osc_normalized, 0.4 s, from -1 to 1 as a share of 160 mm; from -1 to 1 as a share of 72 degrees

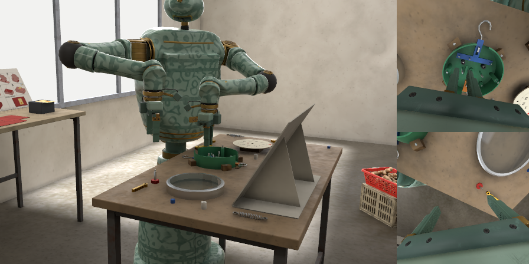R 375 -331 152, -1 0 -100, 95 -32 -1, 110. L 353 -75 89, 0 0 -100, -51 86 0, 18. Base. Camera 1604 -1014 458, -80 57 -21, 58 82 2

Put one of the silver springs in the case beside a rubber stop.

[0.000, 0.000, 0.000, 0.000, 0.000, 0.000, -1.00, 0.000, 0.000, 0.000, 0.000, 0.000, 0.000, 0.67, -0.034, -0.111, 0.041]
